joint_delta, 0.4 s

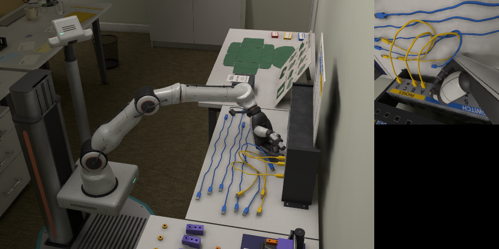R joints -23 40 58 -70 74 -123, 859 87 84, 78 -63 -5, -3 4 -100, 8, tips 22 46 176, 22 88 178, 9 62 97, -14 58 88, -30 56 79. Torso joints 197. Base. Camera 867 -1349 1144, -22 80 -55, 97 25 -3

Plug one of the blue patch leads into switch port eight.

R493468561472485546501t498500501i500497500m499500507r500500505l500500505 B500500500
